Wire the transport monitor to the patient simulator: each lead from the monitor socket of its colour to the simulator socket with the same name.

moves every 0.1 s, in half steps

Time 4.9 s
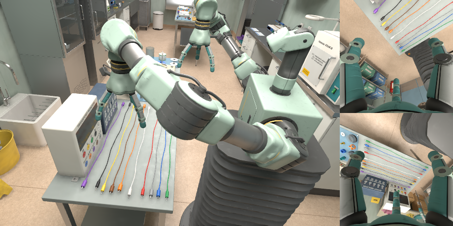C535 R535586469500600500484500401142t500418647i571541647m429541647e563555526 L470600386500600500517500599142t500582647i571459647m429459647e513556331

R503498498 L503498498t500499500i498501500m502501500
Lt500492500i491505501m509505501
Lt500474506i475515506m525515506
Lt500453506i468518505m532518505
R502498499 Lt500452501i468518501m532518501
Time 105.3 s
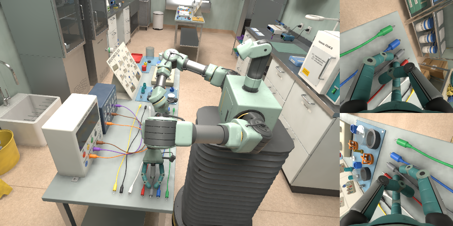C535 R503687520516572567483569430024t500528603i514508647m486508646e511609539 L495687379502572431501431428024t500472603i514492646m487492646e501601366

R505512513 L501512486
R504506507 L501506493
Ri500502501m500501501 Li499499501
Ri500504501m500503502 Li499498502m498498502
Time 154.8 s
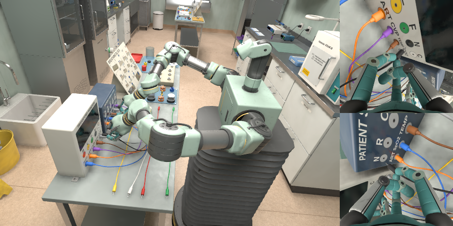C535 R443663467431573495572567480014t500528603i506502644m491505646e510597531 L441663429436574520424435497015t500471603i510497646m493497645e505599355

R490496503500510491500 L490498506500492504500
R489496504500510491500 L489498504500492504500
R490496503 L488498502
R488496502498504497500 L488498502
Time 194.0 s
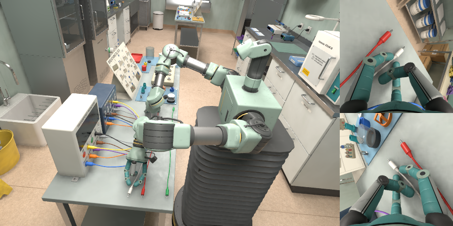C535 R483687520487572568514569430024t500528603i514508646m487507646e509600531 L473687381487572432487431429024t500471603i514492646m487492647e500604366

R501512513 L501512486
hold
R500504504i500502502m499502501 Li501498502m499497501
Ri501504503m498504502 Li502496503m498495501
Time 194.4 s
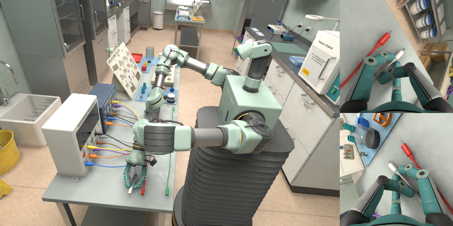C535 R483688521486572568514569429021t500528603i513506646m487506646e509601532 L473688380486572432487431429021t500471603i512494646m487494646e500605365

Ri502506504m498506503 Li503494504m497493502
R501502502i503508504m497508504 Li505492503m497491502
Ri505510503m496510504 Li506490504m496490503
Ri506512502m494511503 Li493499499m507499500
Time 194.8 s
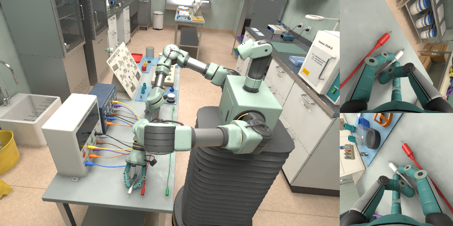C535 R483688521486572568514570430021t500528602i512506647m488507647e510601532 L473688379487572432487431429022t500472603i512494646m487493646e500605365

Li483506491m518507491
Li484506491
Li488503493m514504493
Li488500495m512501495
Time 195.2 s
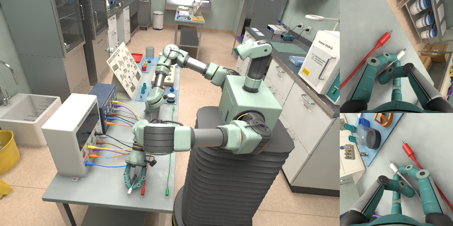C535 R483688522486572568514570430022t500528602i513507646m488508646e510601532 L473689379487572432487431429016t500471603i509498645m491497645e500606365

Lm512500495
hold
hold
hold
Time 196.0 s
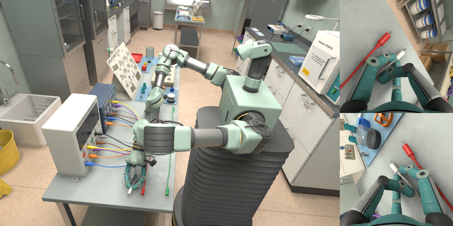C535 R483688521486572568514570430022t500528602i513507646m489507646e510601532 L473689379487572432487431429016t500471603i509497645m491496645e500606365

hold
Ri486495492m515495491
Ri488499494m514500493
hold
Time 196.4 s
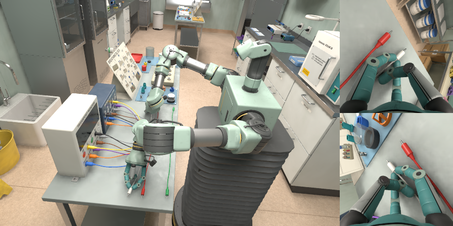C535 R483689522487572568514569430014t500528603i509500644m492500644e509601532 L473689379487572432487431429016t500471603i509497645m491496645e500606365

Rm513500494
hold
hold
R512476498 L512478500
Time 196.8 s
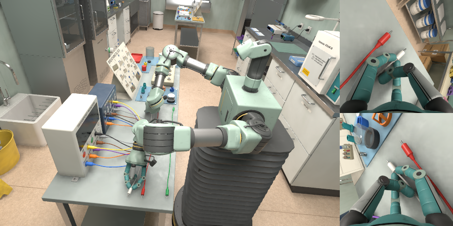C535 R483689522486572568514569430015t500528602i509501644m492500644e509601532 L473689379487572432487431429016t500472603i509497645m491496645e500606365

R527454494 L526456502
R552432492 L554432502
R579426490500502500500 L582428503
R608436488 L608436502
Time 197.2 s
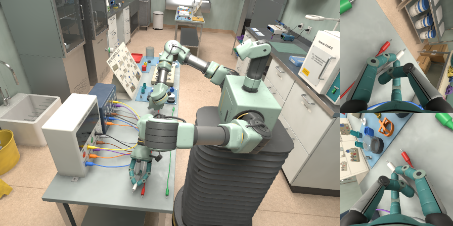C535 R490680520486572568514569429015t500528603i509501644m492500644e512594534 L481680380486572432487431429016t500471603i509496646m491496645e503598362

R619444487500500500500 L619444500
R592432485500496500500 L594430505499504498500e521446493
R544406485500490500500 L547408511499510498500e530424500
R480396484499482498500 L483396519501520497500
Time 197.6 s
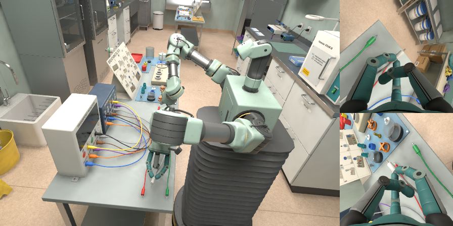C535 R506667518484572567515569430015t500528602i509501644m492500644e517585535 L497668380485572432485431430016t500471603i509496646m491495645e507589360

R430406486501474497500 L437406526501528497500
R401430482499462498500 L410428540501540497500
R398452477500452500500 L405450555501550497500
R411472471500446500500 L416470567502558499500
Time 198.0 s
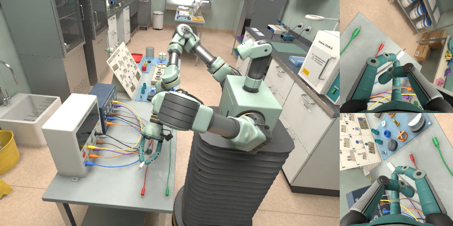C535 R491654514472573563530569434015t500528602i509501644m492500644e523574535 L484654387472573438469432434016t500471603i509496646m491496645e512577363

R424484471501444502500 L431480573502562499500
R433490471501442502500 L440490574502562499500
R437492469499440503500 L443492575503562498500
R438496466498440501500 L442496578503562498500
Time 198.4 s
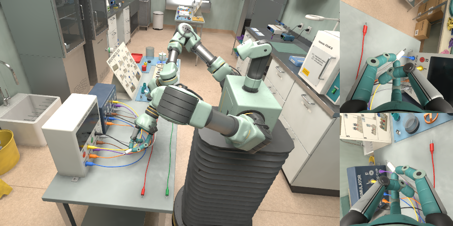C535 R478652509452572550551569448015t500528603i509501644m492500644e524573537 L471652400453574453446433449016t500471603i509496646m491496645e511576366

R436500462498442501500e502516524 L441498583503562498500
R436506455500442500500 L442506594503562498500
R436510446500442500500 L445512603503560498500
R440516442500444500500 L448516609503560498500
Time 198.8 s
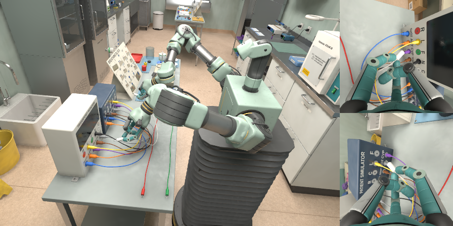C535 R466653501438573530566569469015t500528602i509501644m492500644e524576541 L460653417440576474430435472016t500472603i509496646m491495645e508580369

R439520443498448501500 L450518608502556499500
R441522451498454501500 L449520597502550499500
R440524458498460501500 L448524579502542499500
R443526472498470501500 L448526554502532499500
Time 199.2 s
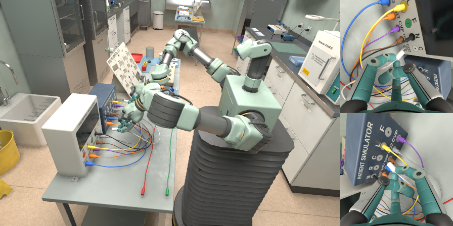C535 R454657491432573510572568489015t500528603i509501644m492500644e521584543 L451657435436577494423436495016t500471603i509496646m491495645e504587374

R447528483500478500500 L450528534503522501500
R457524492 L458524519503514501500e485534510
R468518495500492500500 L466518509
R482508496 L481510503
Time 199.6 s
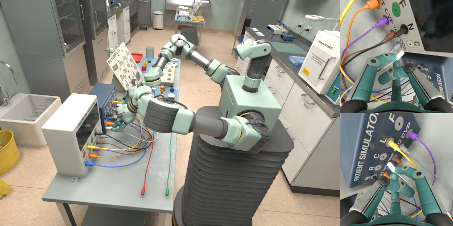C535 R445662489432573504573568496015t500528602i509501644m492500644e518590542 L442662441436577502423436502016t500471603i509496646m491495645e501593376

hold
hold
hold
hold
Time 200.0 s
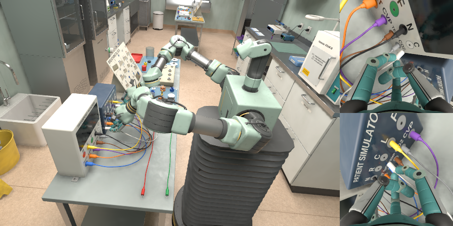C535 R444663489432573503573568497015t500528602i509501644m492500644e518591543 L441663441436577502423436502016t500471603i509496646m491495645e501594376

hold
hold
hold
hold
R495500496500502500500 L495498498499502503500
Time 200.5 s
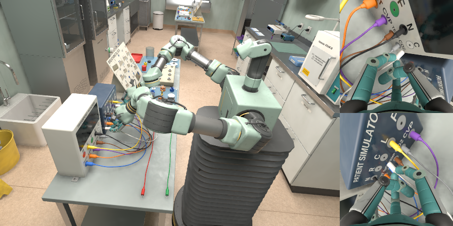C535 R444663489432573503573568497015t500528602i509501644m492500644e518591543 L441663441436577502423436502016t500471603i509496646m491495645e501594376

R488504495499502498500 L485498497501502506500
R484504495e488508482 L480498497
R483502498 L481498499
R484498500 L482496501
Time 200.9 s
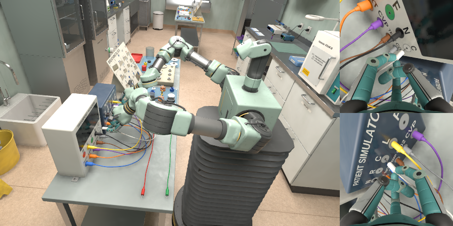C535 R441664488433574503574567496015t500528602i509501644m492500644e517591541 L438663441434575503425434503016t500472603i509496646m491495645e500595376

R485496502 L485496502
R489496501 L488496500
hold
hold
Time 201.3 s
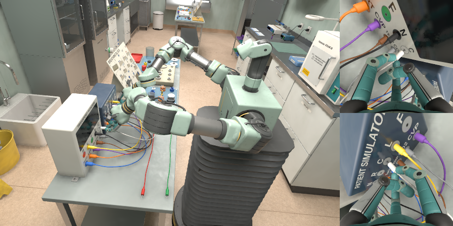C535 R439664489433574503574567496015t500528603i509501645m492501644e516592540 L436663441434575503425434503016t500471603i509496646m491495645e500596377

hold
hold
R491498500 L493498499
R483496502 L485498502
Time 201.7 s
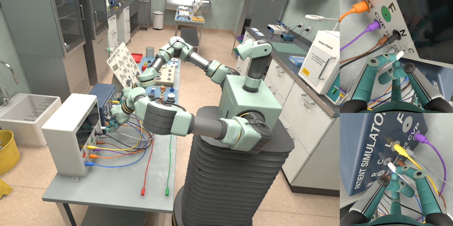C535 R439664489433574503574567496015t500528602i509502645m492502644e516592540 L435663441434575503425434503017t500471603i509496646m491494645e500596377

R476494502 L478496501
R476492502 L474494503
R470488500 L470490500
R469488501 L468490500
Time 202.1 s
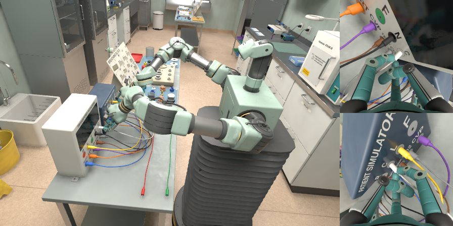C535 R436662489433574503574567496016t500528603i509505645m492505645e515593539 L432662442435576503424435503019t500471603i509492646m492491646e499597379

R473490501 L474490498
R480490502 L481490499499500503500
R492498502i487491492m513491492 L492498498i488510493m512510493
R503504501 L503504496
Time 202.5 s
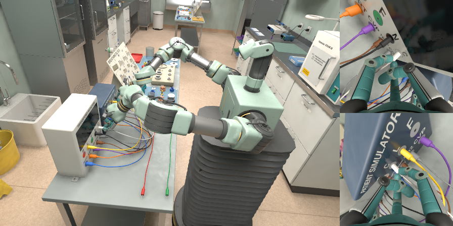C535 R435662489433575503574567496019t500528602i509508646m492508646e515593538 L432661442435576503424435503022t500471603i509489647m492489646e499597379

R509506500i487491493m512491493 L510506497
R512504500i488493493m512494493 L511504496i488508493m511508493
R509500500i488497494m512497494 Li488504494m511504494
L505498497
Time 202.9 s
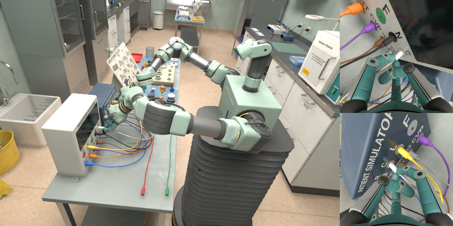C535 R436663489433574503574567496015t500528602i509503645m492503645e515593540 L433662442434575503425434503017t500472603i509494646m491494645e499597378

hold
hold
hold
Li506496500m494497500
Li510494499m490494499
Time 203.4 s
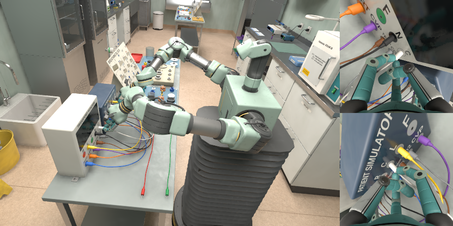C535 R436663489433574503574568496015t500528603i509503645m492503645e515592540 L433662441434575503425434503017t500471603i509494645m491494645e499596378

Li514492499m487492499
Li507496500m493495500
Li499501502m501501502
Li495504502m505504502
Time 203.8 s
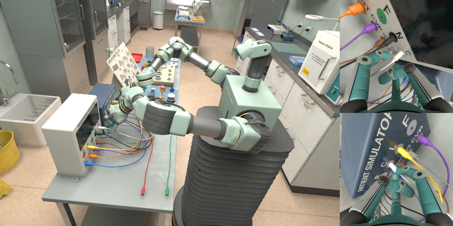C535 R437663489433574503574568496014t500528602i508503645m493503645e516592540 L433662441434575503425434503033t500471603i519488645m481488645e500596378

Li495504501m505504501
Lm504503500
Li498501500
hold
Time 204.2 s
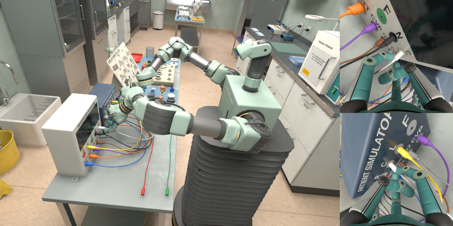C535 R437663489433574503574568496014t500528603i508503645m493503645e516592540 L433662441434575503425434503025t500471603i514492646m486492646e500596378

hold
hold
hold
Ri506504500m494504500
Ri513508499m487507499
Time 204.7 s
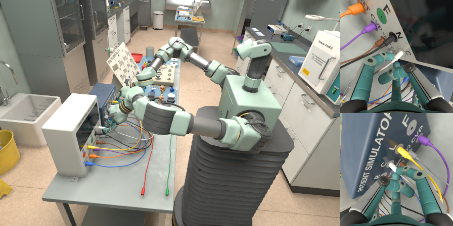C535 R437663489433574503574568496015t500528602i509503644m492503644e516592540 L433662441434575503425434503024t500471603i514492646m487492646e500596378

Ri513507498m487508498
Ri509505500m490506500
Ri499500502m500501502
Ri495498503m505498503
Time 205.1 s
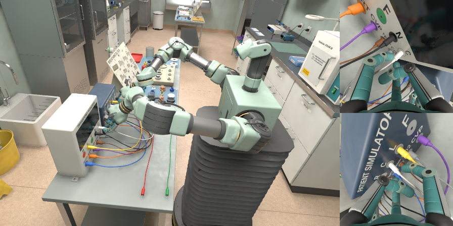C535 R436663489433574503574567496033t500528602i520510644m480510644e516592540 L433662441434575503425434503024t500471603i514492646m487492646e499596378

Ri494498503
Rm504498501
hold
hold
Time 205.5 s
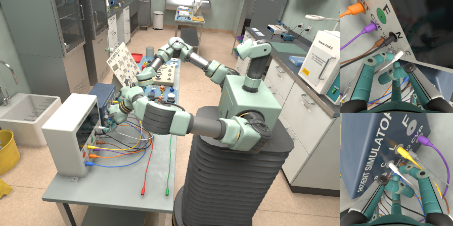C535 R437663489433574503574568496025t500529602i514508647m486508646e516592540 L433662441434575503425434503024t500471603i514492646m487492646e500596378

R522484502500506500500i499500500e504484495 L520484491500494500500
R542468506500514500500 L541468484500486500500
R569452512501526502500 L567452468498474501500
R585450517501538502500 L580448455498462501500
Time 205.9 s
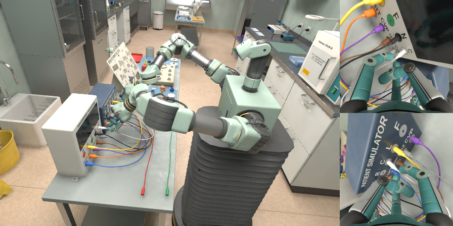C535 R444658491433573509573568489024t500528603i514508647m486508646e518587540 L440657438434575496425434496024t500471603i514492646m487492646e501592377

R590460526503552501500 L585458439498450501500
R585472530502560499500 L580472430498442501500e520448512
R577484533502566499500 L573486425498436501500
R574490535502566499500 L569492423498436501500
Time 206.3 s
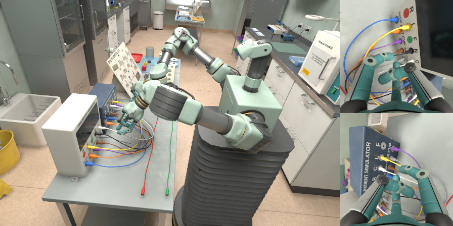C535 R459653497440573533564568465024t500528603i513508647m486508646e520578535 L454652425438574474432433472024t500471603i513492646m487492646e505582377

R573498537502566499500e494476453 L569500423498434501500
R574502539502566499500 L570504420498436501500
R576510538503566501500 L572512419498434501500
R579518539501566502500 L571520417498436501500
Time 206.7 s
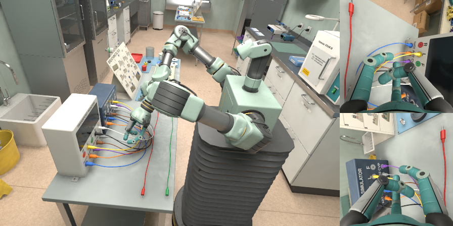C535 R472654504457573554545569443024t500528602i513508647m486508646e520575529 L466654411452573452448432448024t500471603i513492646m487492646e507579377

R580530541501566502500 L572532415497436499500
R579538543500566500500 L572540412497436499500
R576548542502564499500 L571550417498438501500
R570556539502560499500 L565558423498440501500
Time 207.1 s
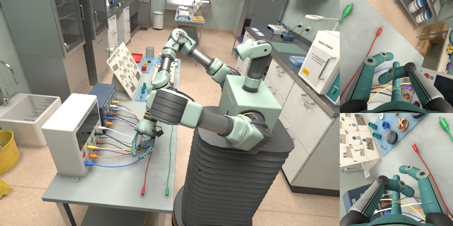C535 R486662512481572566520569431024t500528603i513508647m486508646e517579528 L479661395473573437472431433024t500471603i513492646m487492646e506582373

R557568533502552499500 L553570439498448501500
R543574524500544500500 L540576453498456501500
R527574515500534500500 L526576469498468501500
R516568509500526500500 L517568481500476500500
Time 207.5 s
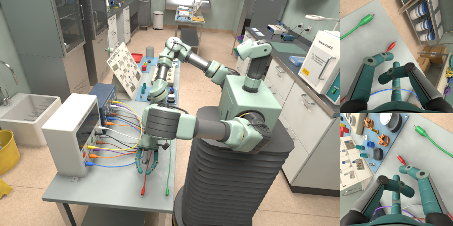C535 R494675516499572569501569428024t500528602i513508647m486508646e512590530 L486675387490572431490431429024t500471603i513492646m487492646e502594368

R510554506500518500500 L510554490500482500500
R508540502500512500500 L506540494500488500500
R505522502 L505524497500492500500
hold
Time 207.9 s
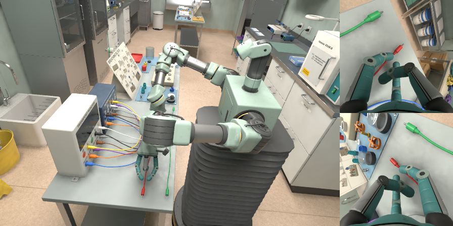C535 R495682516504572569496570428024t500528603i513508647m486508646e509598530 L487682386496572431495430428024t500472603i513492646m487492646e500601368

R503500501
hold
hold
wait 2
L500496500
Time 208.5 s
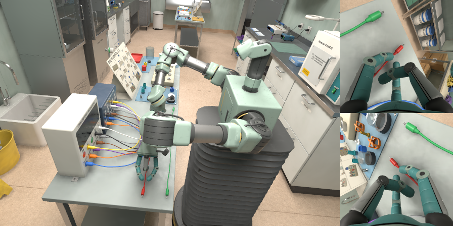C535 R495682516504572569496569428024t500528603i513508647m486508646e509598530 L487682386496572431495431428024t500471603i513492646m487492646e500601368

hold
hold
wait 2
R501512513501502502500 L501512486500502500500
R501526527 L500526470
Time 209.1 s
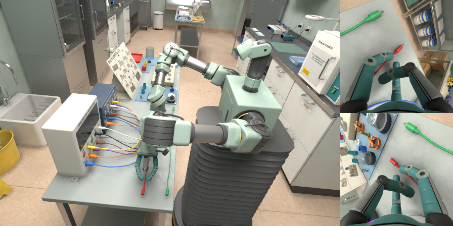C535 R495682517504572569496570428024t500528603i513508647m486508646e509598530 L486682385495572431495431428024t500471603i513492646m487492646e500601368

R503534535500504500500 L500532463500502500500
R503528530 L499526469
R503518521 L500518479
R503512514 L501512486
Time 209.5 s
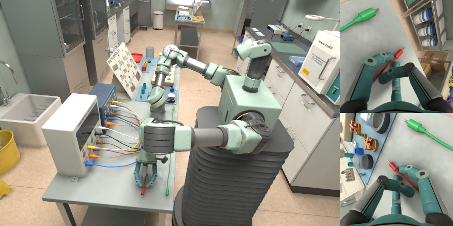C535 R495688522505572569495570428024t500528602i513508647m486508646e510602534 L486688380495572431494431428024t500471603i513492646m487492646e501605364

hold
R502504503m500501501 Li501499501m499499501
Ri502504502m500503503 L501502497i502497502m498497502
Ri503505503m500505504 Li503496503m498496503
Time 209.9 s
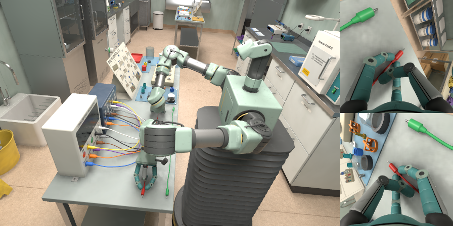C535 R495688523505572569494570428021t500528603i512506646m487506646e510602534 L486688379495572431495431428022t500471603i512494646m488494646e501605363

Ri504507503m499507504 L502502499i503494504m497494504
Ri504509503m497509503 Li504492504m496492504
Ri505510503m495511502 Li505491504m494491504
Li484506492m516506492
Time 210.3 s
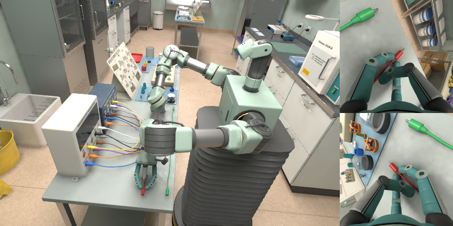C535 R495688523505572569494570428021t500528602i513507646m488506647e510602534 L486688379495572431495431428021t500471603i512494647m488494647e501605363

Li480508489m518507490
Ri502501501m498502500 Li483507490
Ri502502501m497503500 Li485503492m514502493
Ri502503501m496503500 Li487500493
